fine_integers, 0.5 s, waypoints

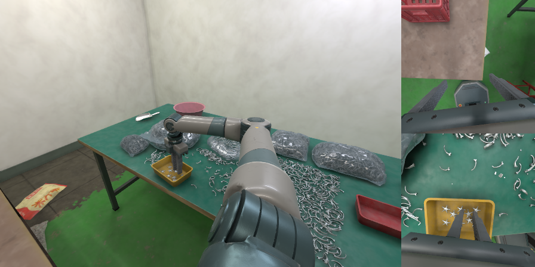R 460 -674 33, 0 0 -100, -90 43 0, 26. L 616 -32 281, 0 0 -100, 0 -100 0, 128. Camera 90 -87 609, 34 -81 -47, -92 -39 0
46020,-67388,3323,-16812,26529,59,2634,61626,-3204,28055,-31396,-23,31,12800

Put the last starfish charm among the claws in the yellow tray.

46100,-67364,2076,-16819,26517,-19,2260,61618,-3171,28063,-31408,-27,18,12800
